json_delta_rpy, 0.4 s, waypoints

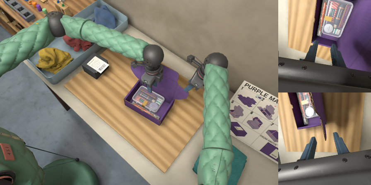R 886 -269 253, -15 28 -95, 96 26 -8, 44. L 759 -152 246, -6 -10 -99, 97 22 -8, 33. Base. Camera 375 -477 1108, 32 35 -88, 72 -69 -1

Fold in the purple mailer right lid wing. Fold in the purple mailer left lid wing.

{"right": {"position": {"x": -1.4, "y": -1.4, "z": 0.0}}, "left": {"position": {"x": 19.9, "y": 78.1, "z": 60.0}, "rotation": {"roll": -0.2, "pitch": 0.0, "yaw": 0.0}, "grip": 0.37}, "base": {"forward": -0.1, "left": 0.0, "turn_left": 0.0}}
